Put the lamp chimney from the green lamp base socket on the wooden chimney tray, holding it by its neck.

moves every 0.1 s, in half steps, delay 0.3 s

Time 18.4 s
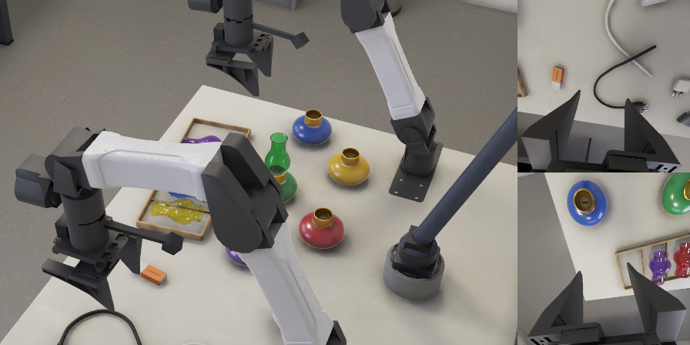C540 R512746613503600499464500407075 L459748474502600499464500407075

hold
R500496493501498502500
R500488481501494506500
R504476457502488511500
R508464432502486515500
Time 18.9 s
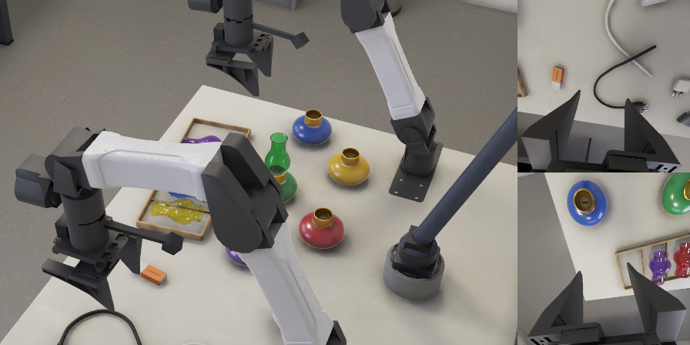C540 R512746612503600499464500407075 L459748474502600499464500407075

R509458412503484517500
R511458404504482518500
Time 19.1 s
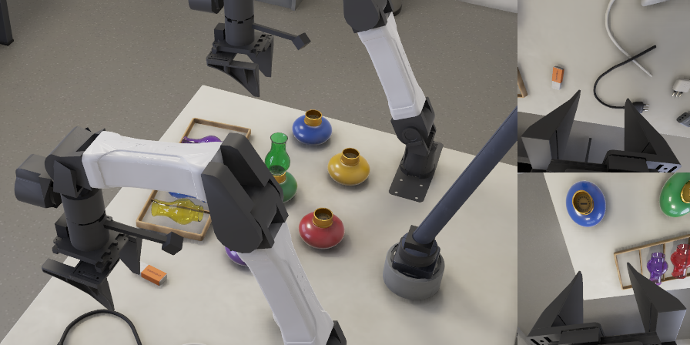C540 R512745610500600499466499406075 L459748474502600499464500407075

R514464400503480520500
R515468399503480520500
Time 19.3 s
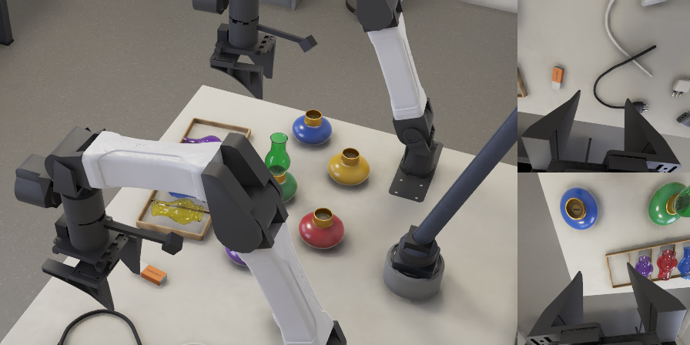C540 R513741602495600500472499404075 L459748474502600499464500407075

R514476400504482518500
R511486404504482518500
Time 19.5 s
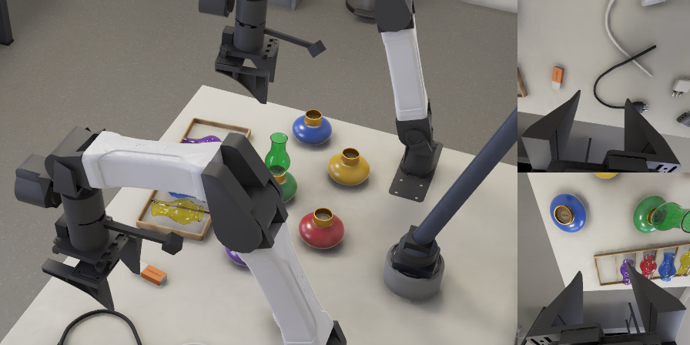C540 R514737592489599501478498402075 L459748474502600499464500407075

R511494411504482518500
R510500424503482517500
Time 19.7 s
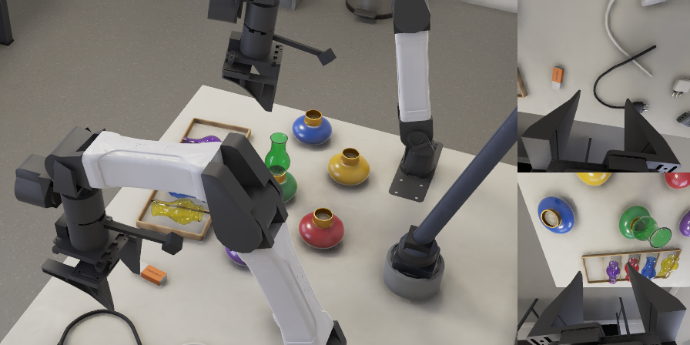C540 R515734582482598500485498401075 L459748474502600499464500407075

R508502444502484515500
R505502462501486513500
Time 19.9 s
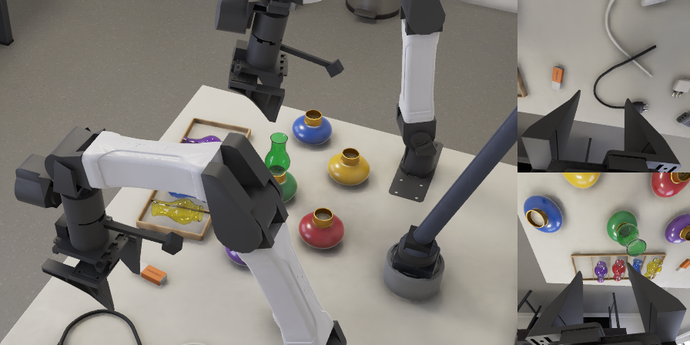C540 R516733572476597501491499400075 L459748474502600499464500407075

R504500479502490511500
hold
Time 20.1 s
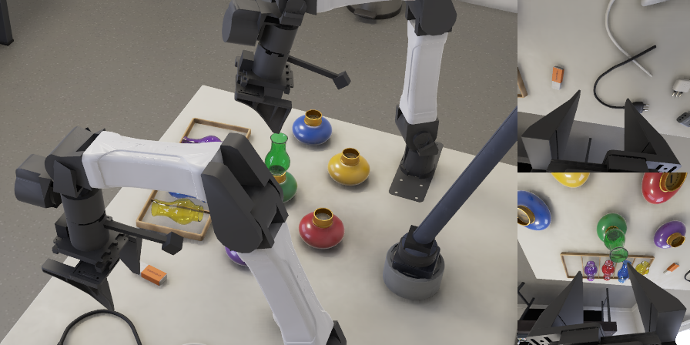C540 R517733566472596500496499400075 L459748474502600499464500407075

R501500497
hold
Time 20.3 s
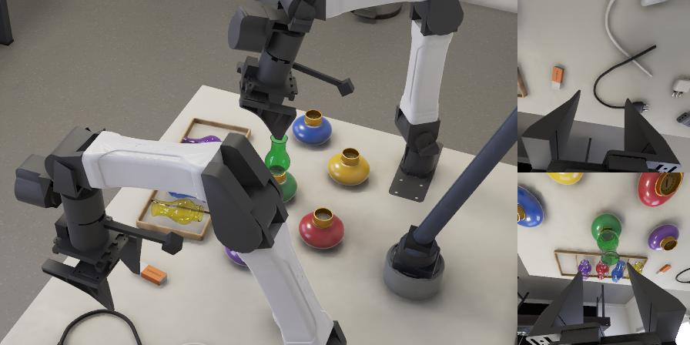C540 R517733562467594499502500400075 L459748474502600499464500407075

hold
R501506497
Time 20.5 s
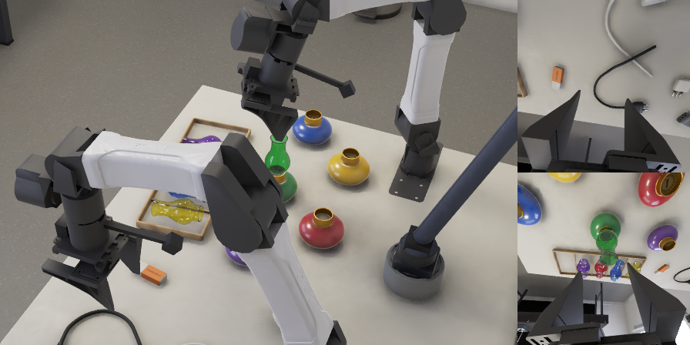C540 R517733561466594499503500400075 L459748474502600499464500407075

R500516493
R500528488498500501500
R502538487
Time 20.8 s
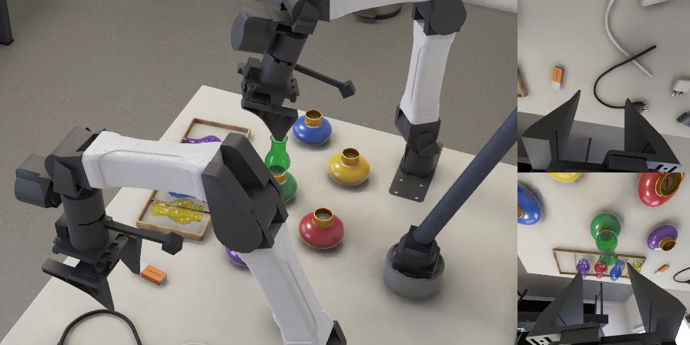C540 R517733561466594499503500400075 L459748474502600499464500407075

R502538492
R502532496497500499468
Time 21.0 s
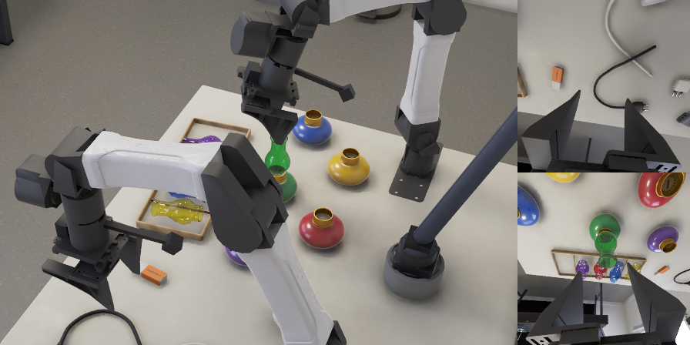C540 R517735560466594499503500400075 L459748474502600499464500407075

R500524500
R500520500
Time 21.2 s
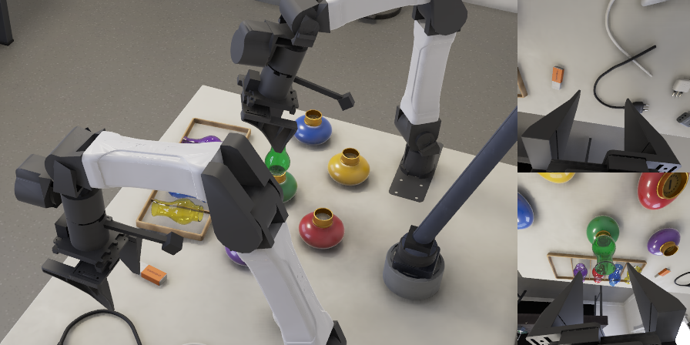C540 R518740559466594498503499400075 L459748474502600499464500407075

R500512500
hold
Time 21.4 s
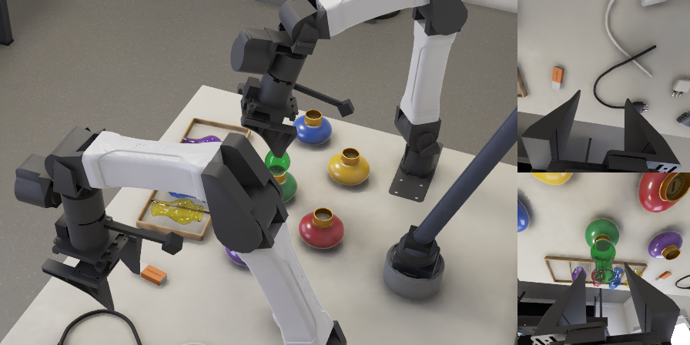C540 R518742559466594498503499400056 L459748474502600499464500407075

hold
R499500503498500501497
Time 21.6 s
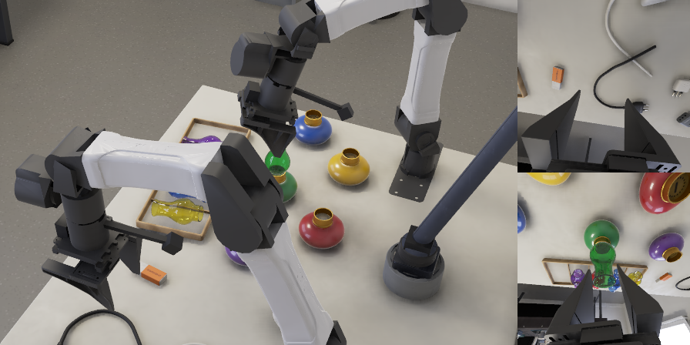C540 R518744559466594497503498400043 L459748474502600499464500407075

hold
R500502500500500500497
hold
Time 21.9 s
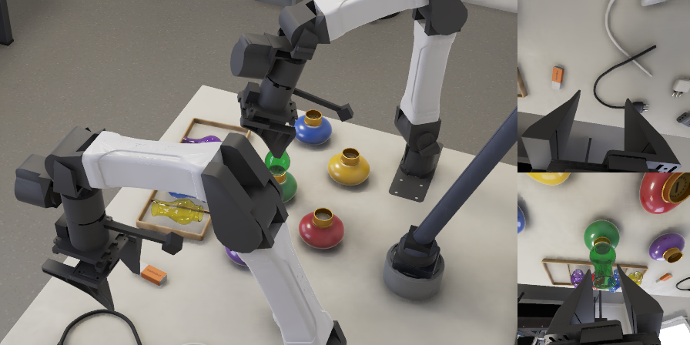C540 R518744559466594498503498400043 L459748474502600499464500407075

R499500503500502500497
hold
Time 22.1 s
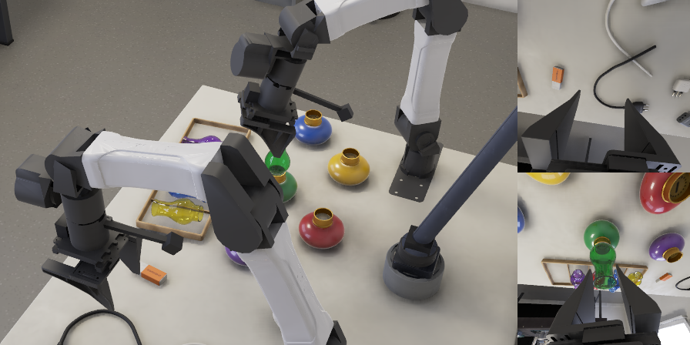C540 R518745559466594497503498400040 L459748474502600499464500407075

R502500499500500500497
hold
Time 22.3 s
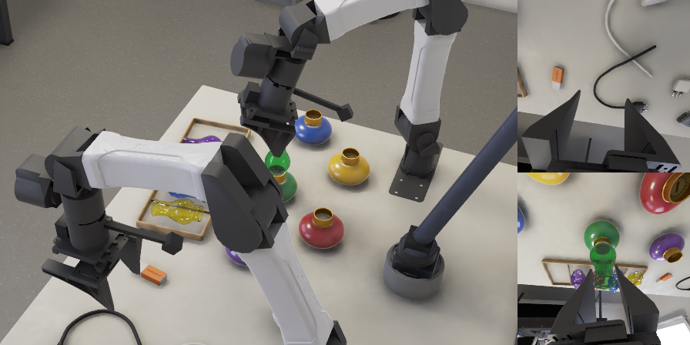C540 R518745559466594497503498400037 L459748474502600499464500407075

R499500503500500500497
hold
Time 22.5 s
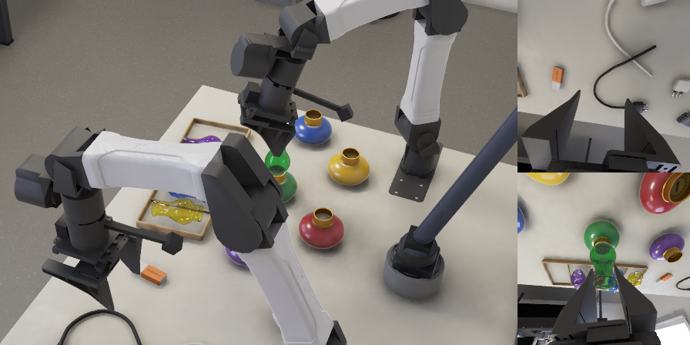C540 R518745559466594497503498400034 L459748474502600499464500407075

R500498500
R500490500
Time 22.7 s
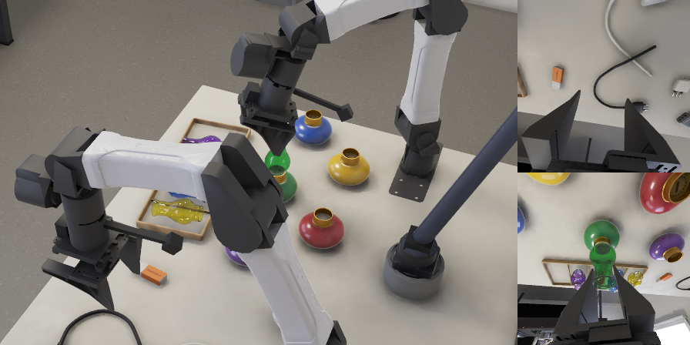C540 R518745559466594497503498400031 L459748474502600499464500407075

R500476500
R500460500
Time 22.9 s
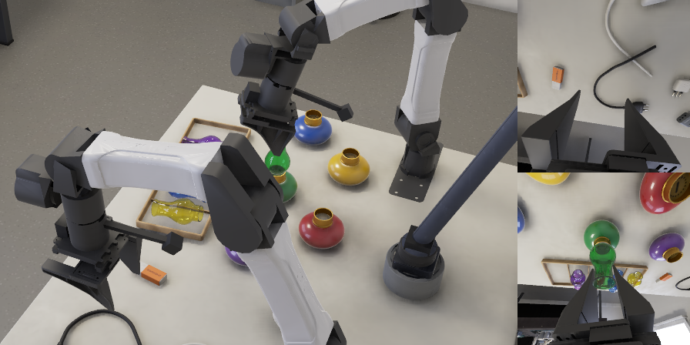C540 R518745559466594497503498400030 L459748474502600499464500407075

R496450505500502500500
R485454518500504500500
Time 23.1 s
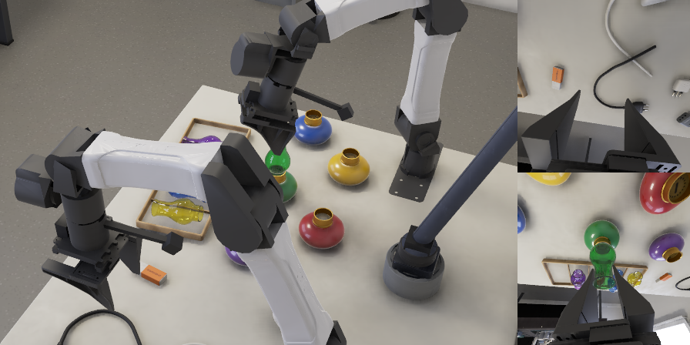C540 R518744559466594497503498400030 L459748474502600499464500407075

R471462537500508500500
R451476561500510500500
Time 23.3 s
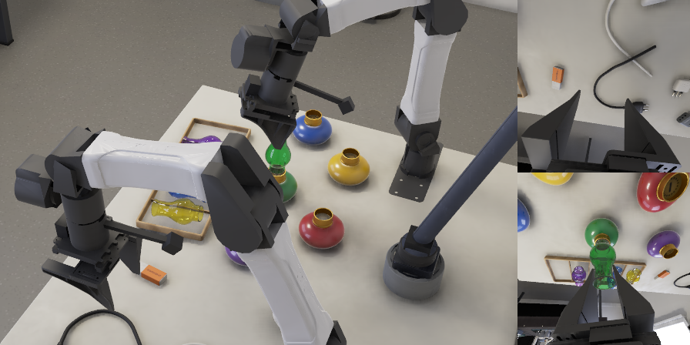C540 R518739559466594497503498400030 L459748474502600499464500407075

R435488578500510500500
R429494586500512500500
